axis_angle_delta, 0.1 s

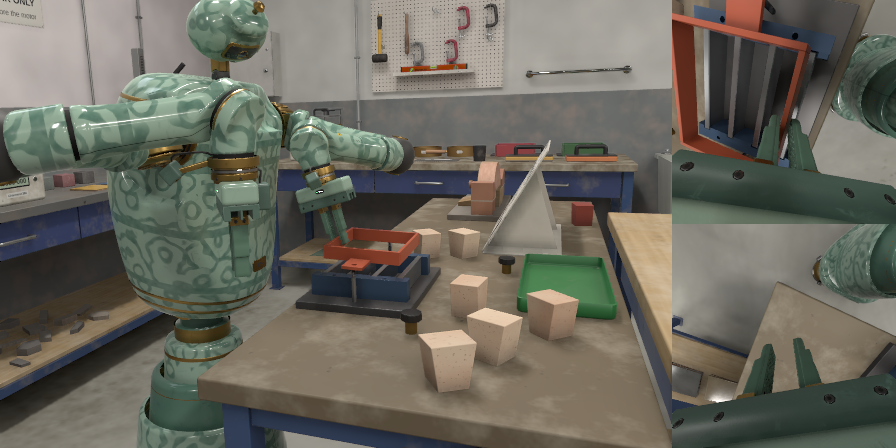R 329 -379 159, 0 1 -100, -59 81 1, 24. L 326 35 104, 28 1 -96, -96 0 -28, 12. Base. Camera 728 -1069 368, -34 92 -19, 94 34 -3

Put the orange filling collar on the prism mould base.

right position: 0.0 0.0 0.0
left position: 0.0 0.0 -0.1; rotation: 0.09 -1.00 0.04 1.7; gripper: 0.0
base: 0.0 0.0 0.0
